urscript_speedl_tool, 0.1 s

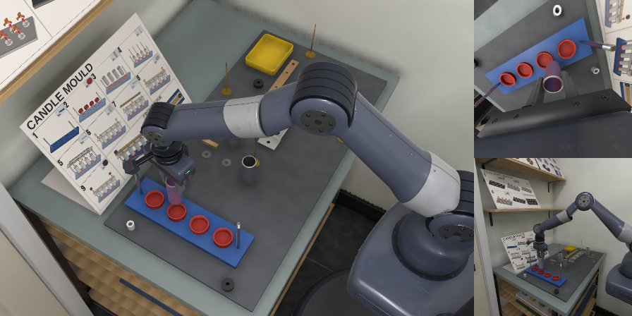R -136 1042 630, 0 100 0, -76 0 66, 35. Base. Camera 1166, 1 83 56, 100 -1 0

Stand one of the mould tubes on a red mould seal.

speedl(in_tool([0.052, -0.048, -0.002, -0.01, -0.02, -0.10]), a=5)
rq_move(189)
set_base([0.000, 0.000, 0.00])
